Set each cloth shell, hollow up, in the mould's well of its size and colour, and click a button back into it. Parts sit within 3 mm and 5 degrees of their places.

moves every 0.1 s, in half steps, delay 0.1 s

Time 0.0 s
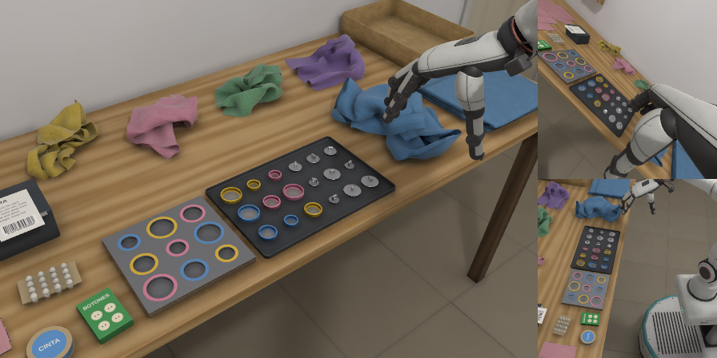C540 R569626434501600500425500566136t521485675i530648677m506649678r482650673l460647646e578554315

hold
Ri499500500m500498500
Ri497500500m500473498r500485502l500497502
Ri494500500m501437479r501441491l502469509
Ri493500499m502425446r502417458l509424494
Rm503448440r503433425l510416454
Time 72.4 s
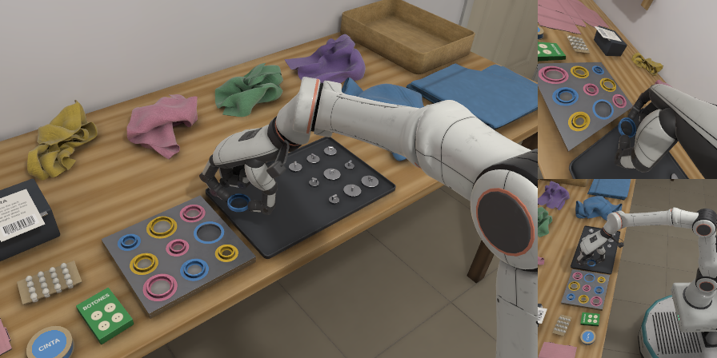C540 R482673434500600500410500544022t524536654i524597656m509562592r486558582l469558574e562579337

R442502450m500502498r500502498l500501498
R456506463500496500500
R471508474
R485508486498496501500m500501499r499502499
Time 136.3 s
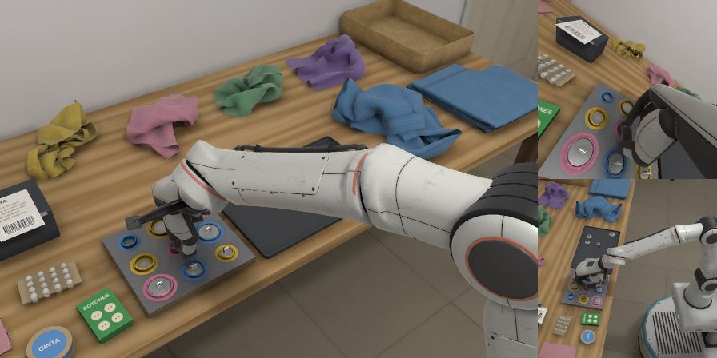C540 R458678414500600500452500588000t525552654i526580656m510563591r486560581l469558574e555578328

R494486512m500499508
R493496515m500497506r500498509l501498507
R494502512m499498506
R497512507m499499505r500500505
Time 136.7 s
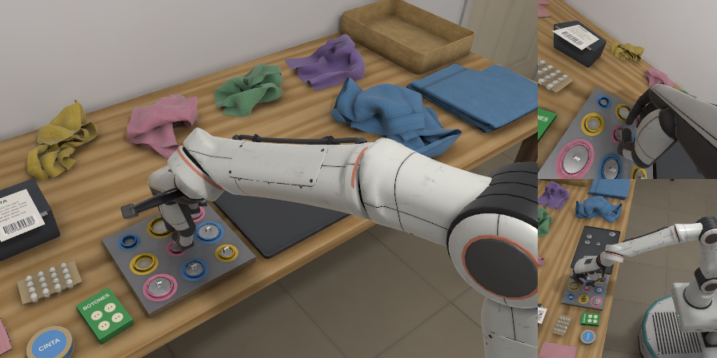C540 R456676417500600500452500588001t524550654i525584657m510561599r486558588l469556579e554579329

R501518502t500499500r500500503l500500502
R502522499m500501503r500500503l500500503
R502526496t500499501
R501534494t500498503m500501502r500499502l501500502
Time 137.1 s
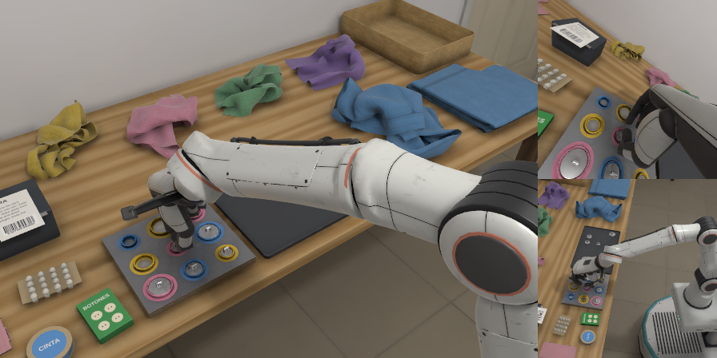C540 R455678417499600500452500588000t524551652i525584657m509560603r486558593l469556583e553579330

R503540493m500501502r500499501
R504550495
R502556496t503497506
R503556498t503495508
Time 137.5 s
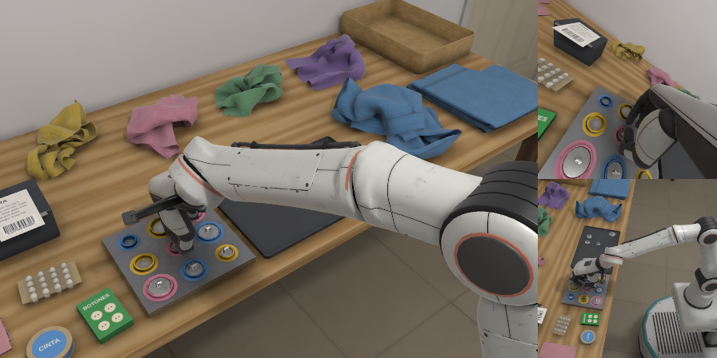C540 R455679416498600500452499588000t522553648i525584657m509561605r486557594l470556585e552579330

Rt504494510
Rt505493512
Rt505492513
R503548500t506492514
R498528501t506491514
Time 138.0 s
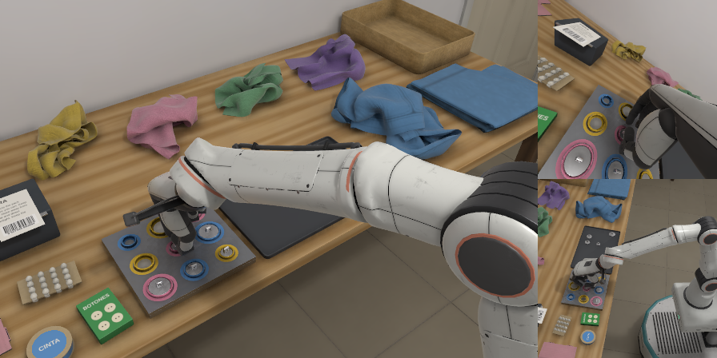C540 R455679416498600500451499587000t523553648i525584657m509561605r486557594l470556585e553579330

R495506503t506490514
R495484503t506489512
R498464504
R509458509503492500500
